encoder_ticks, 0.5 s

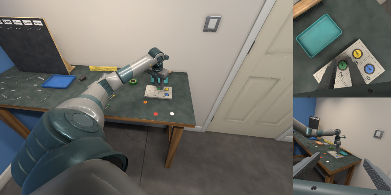R joints 33 27 -11 108 -74 71 -49, 591 -87 256, 11 99 -7, 99 -10 10, 128. L joints 39 54 -23 88 -126 94 23, 653 551 31, 25 5 -97, 21 -98 0, 31. Torso joints 682. Camera 110 64 593, 48 56 -68, 75 -66 0
2420,2358,1928,3273,1209,2860,1489,128,2495,2660,1783,3045,616,3123,2308,31,682

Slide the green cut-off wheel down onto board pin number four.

2420,2358,1928,3273,1209,2860,1489,128,2508,2665,1784,3051,624,3138,2310,26,682
